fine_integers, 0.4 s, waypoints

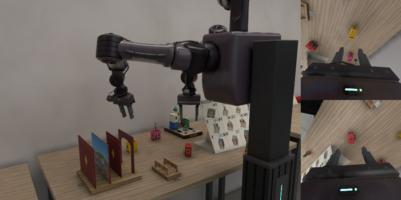R 294 50 203, -1 0 -100, 68 73 0, 64. L 490 292 214, 11 -29 -95, 94 34 0, 42. Base. Camera -623 850 532, 83 -52 -19, -53 -85 -2
29439,5014,20311,-11524,-29140,18,6427,48969,29249,21373,16446,23549,-2603,4231,0,0,0

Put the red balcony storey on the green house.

29383,5124,8139,-11414,-29263,-6,6427,48953,29261,21374,16441,23536,-2614,4231,5,-5,5
